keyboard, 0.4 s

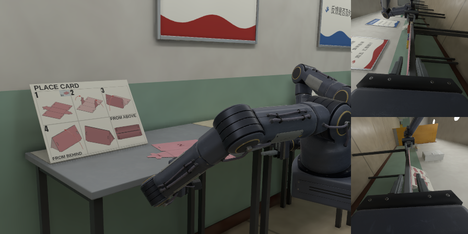R 366 363 1346, -86 0 -51, 0 -100 0, 36. L 58 363 1085, 49 0 87, 0 100 0, 36. Camera 365, 0 17 98, 100 0 0

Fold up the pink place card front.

L> d4 w6 x12
